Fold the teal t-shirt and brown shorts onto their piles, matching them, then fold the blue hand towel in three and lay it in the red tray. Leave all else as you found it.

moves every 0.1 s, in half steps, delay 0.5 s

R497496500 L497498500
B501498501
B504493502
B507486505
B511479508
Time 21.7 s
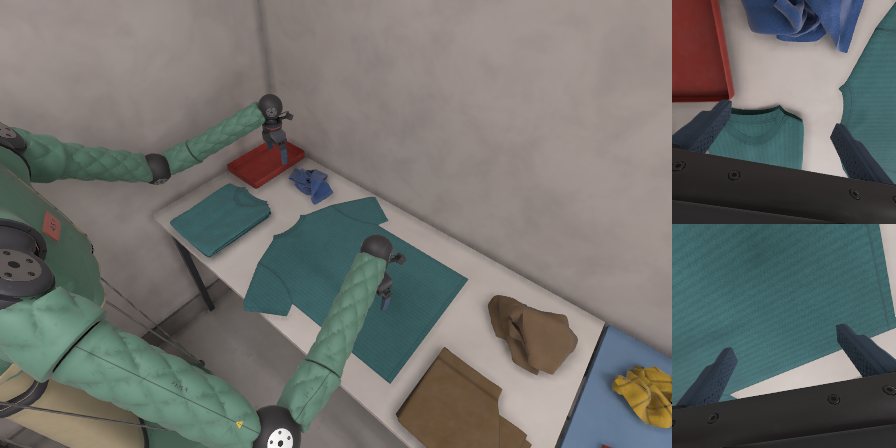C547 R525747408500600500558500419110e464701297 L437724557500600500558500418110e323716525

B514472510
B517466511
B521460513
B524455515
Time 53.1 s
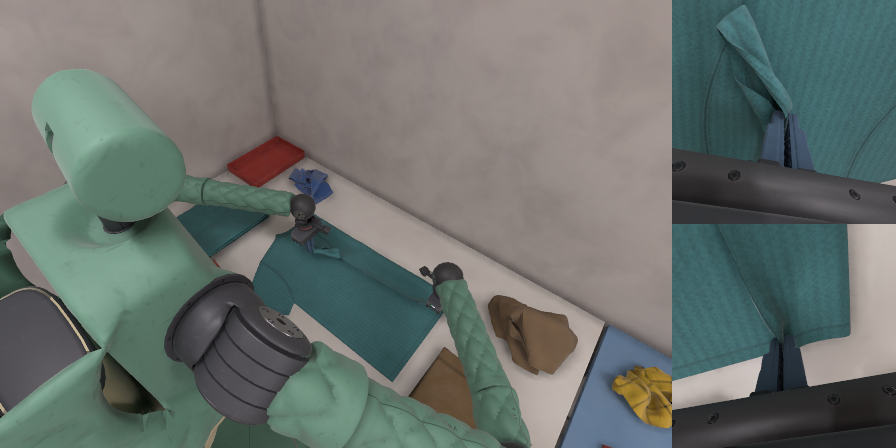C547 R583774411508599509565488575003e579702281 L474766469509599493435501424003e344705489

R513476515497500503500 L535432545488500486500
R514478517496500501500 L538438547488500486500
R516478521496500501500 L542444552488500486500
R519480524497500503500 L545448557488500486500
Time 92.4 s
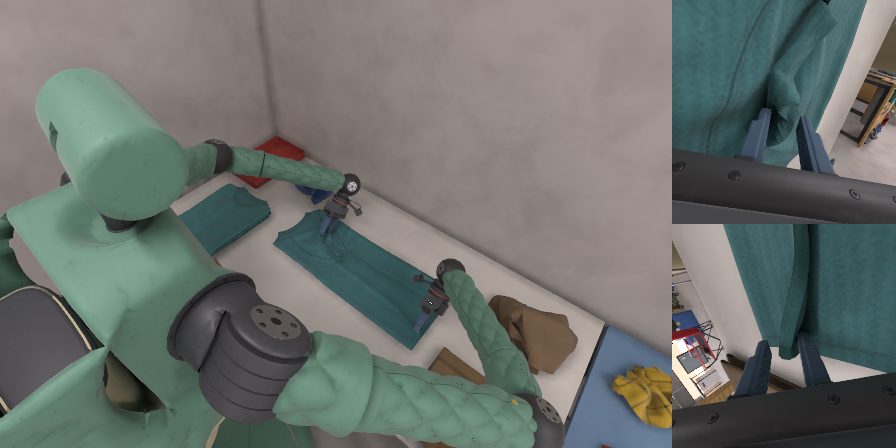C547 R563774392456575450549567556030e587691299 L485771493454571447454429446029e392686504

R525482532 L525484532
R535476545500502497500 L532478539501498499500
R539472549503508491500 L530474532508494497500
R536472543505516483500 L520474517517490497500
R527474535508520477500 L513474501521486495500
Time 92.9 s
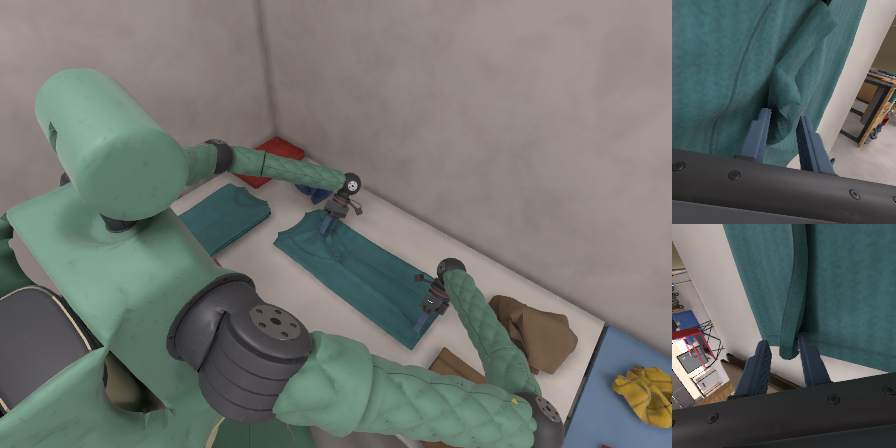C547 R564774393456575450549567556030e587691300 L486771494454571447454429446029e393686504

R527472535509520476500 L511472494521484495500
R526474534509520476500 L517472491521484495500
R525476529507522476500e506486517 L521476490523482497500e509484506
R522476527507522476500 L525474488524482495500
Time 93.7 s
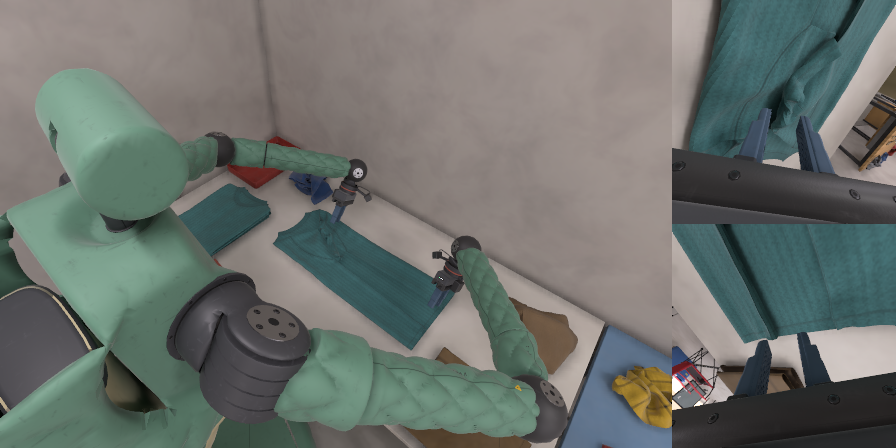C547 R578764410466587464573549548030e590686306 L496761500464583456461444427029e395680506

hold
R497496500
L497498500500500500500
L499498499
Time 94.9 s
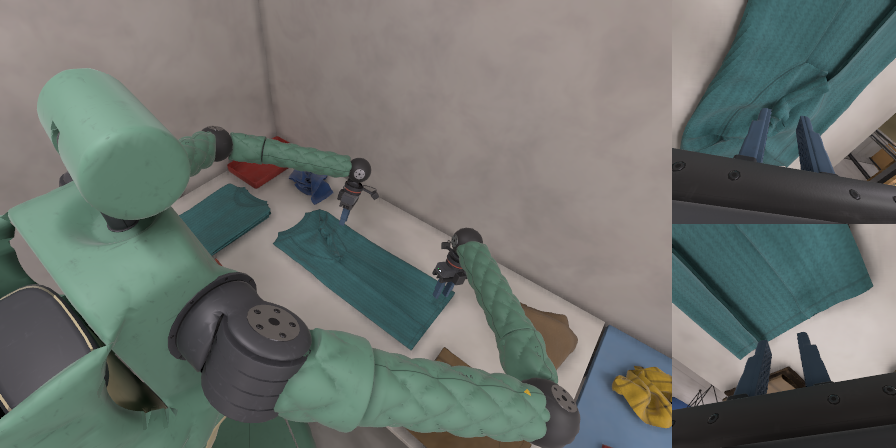C547 R583759415479595476590528533030e592682303 L504755492476592470473464411029e393676508

R512498514511524486503 L524494420520474488503
R510498513510524484500 L526496419521474490500
R509500511510524484500 L528496416518474490500
R507500510511524488500 L531498416514474488500
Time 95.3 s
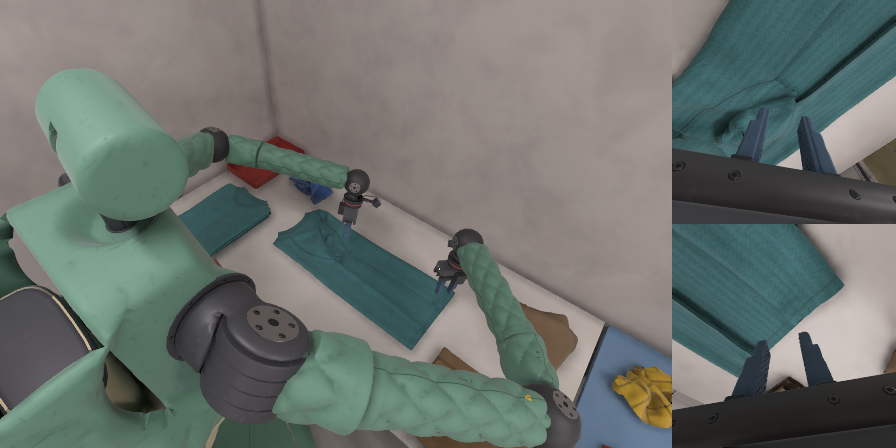C547 R586760418486598487597516517033e591682301 L507752474487598482489481403032e391677508

R506500511511526491500 L534500416511474488500e559532471
R506500511513524493500 L537502416507476490500e562532468
R506500511513522493500 L540504413507474490500e566536464
R506502508511522494500 L537508416507476490500e564540459
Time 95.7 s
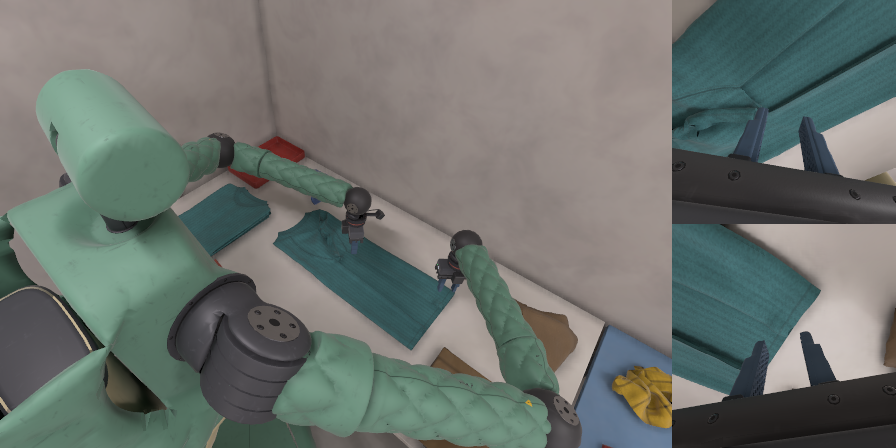C547 R589760422495600495600505500036e591683299 L513752457498600496508496400035e397681506

R506502508511522494500e496508504 L540510413505476489500e566542452
R506502508511522494500 L541512417505476489500e566540449
R503502508513522493500 L544512420507476490500
R502506507511522491500 L544514420507476490500
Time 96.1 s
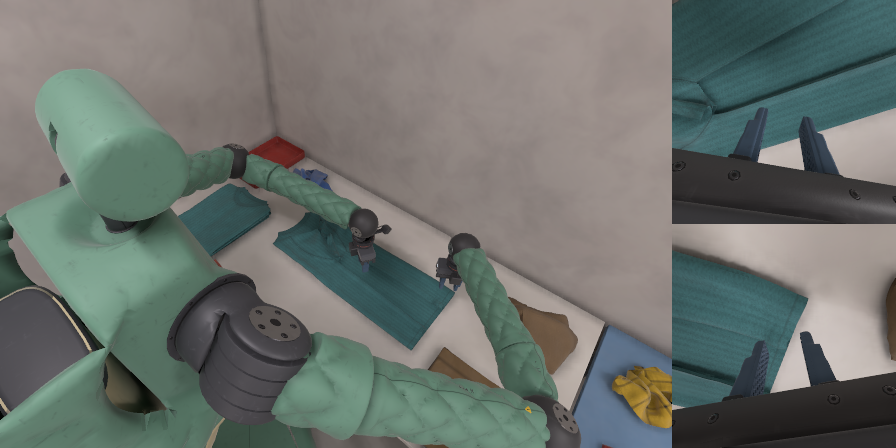C547 R591761424502600505598499481036e590685297 L522753438506600504527502404035e408688500

R503506508511522494500 L547516420505476489500
R503506508511522494500 L550520423505476489500e567536431
R501510504513522493500 L551522430505476489500e565530432
R501514504513522493500 L553526428505476489500e564532425
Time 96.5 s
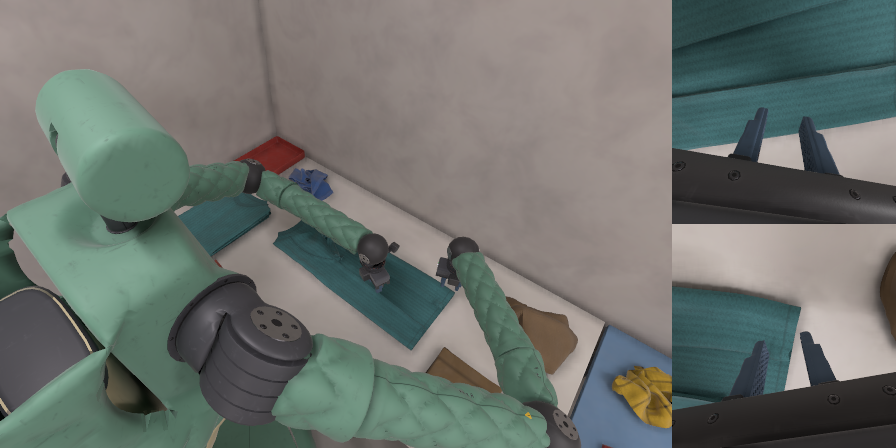C547 R593762426507599512594497465036e590686294 L531755420512599511544504411035e422696491

R503518503511518494500 L551534435505480489500e555534426
R500526503511516497500 L551542438504482487500e550532426
R499528501510514498500 L543542450503484489500
R499522501507510498500 L531532466501490493500
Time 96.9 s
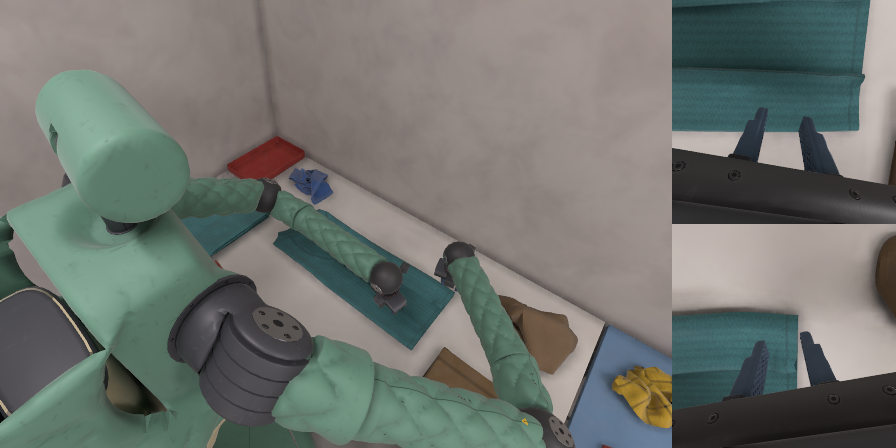C547 R595764428515597519586497449036e588689293 L542760403517597518561504421035e436705477

R497514503504506499500 L517524480501494496500
R496510501 L506514494
R497512500 L499512499
R496516499 L497516500
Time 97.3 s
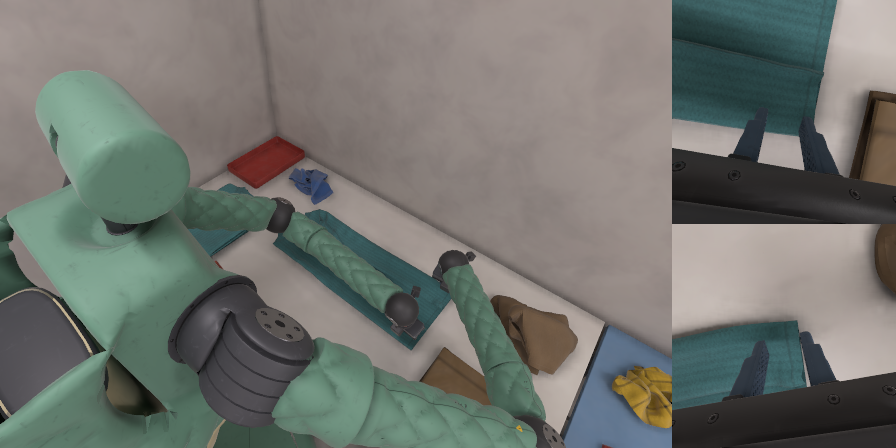C547 R595770428521595525578499438036e586693291 L554769388521595524573501431035e447712461

R496518499 L497518500
R499518499 L497520500
R499516499 L497516500e506500494
R497512500 L499510499
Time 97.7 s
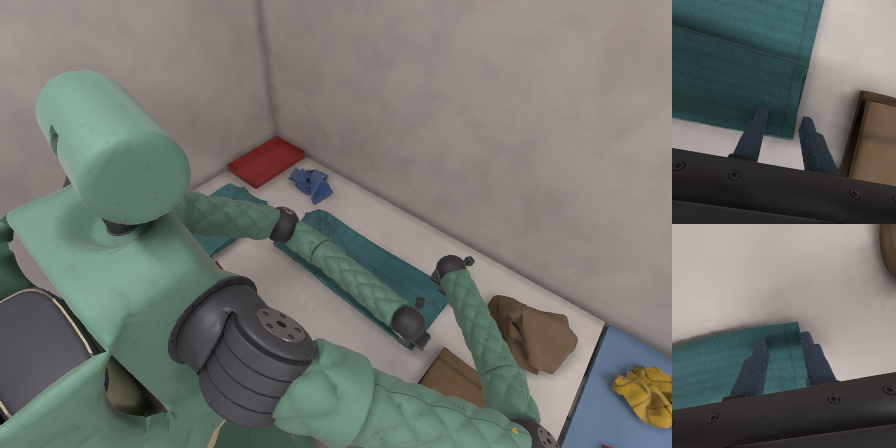C547 R596774428522594526576500434036e584696290 L558774385522594526576500435035e451716454

R497506500 L497508500
hold
hold
hold
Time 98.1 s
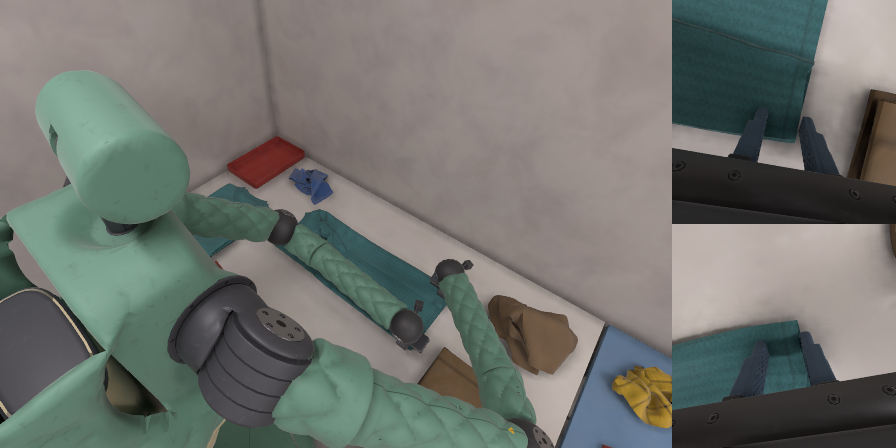C547 R596778428522594526576500435036e583697291 L558779385522594526575500434035e450718452

hold
hold
hold
hold
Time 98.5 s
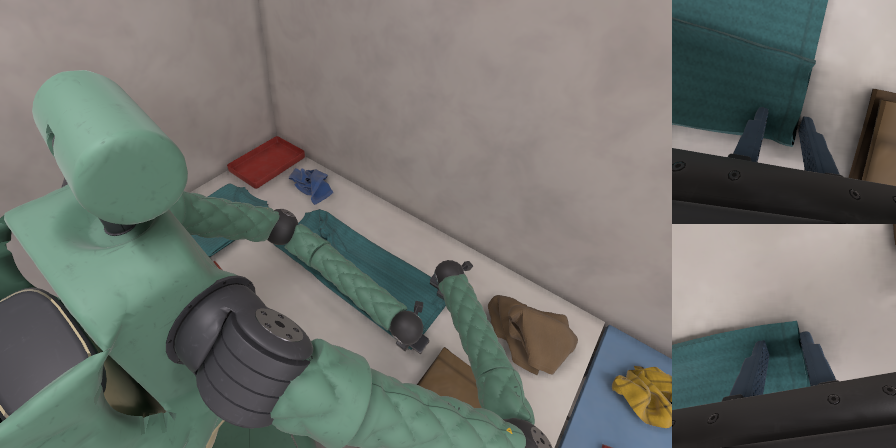C547 R596779428522594527576500435036e582698291 L558779385523594526575500434036e450717452

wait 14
R496504501499500499493 L496506501499500499494
R493504504499500499490 L493506504499500499490
R492504503499500499490 L492506506499500499490
R492504503499500499490 L492506506500500500490
R492504503 L492506506
R493504502500500500492 L493506504499500499492
R490504504500500500492 L489506509499500499492
R487504507 L486506509
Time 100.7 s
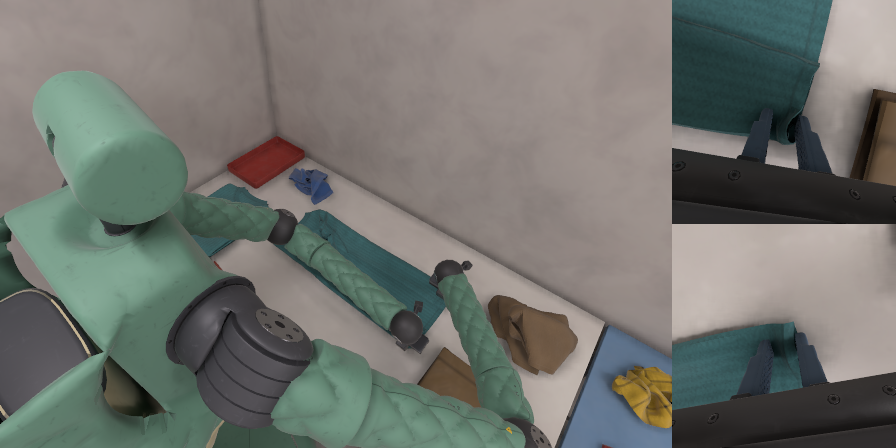C547 R595779429522594526576500435026e582698292 L557779385523594526575500434025e450717453

hold
L493506504
hold
hold
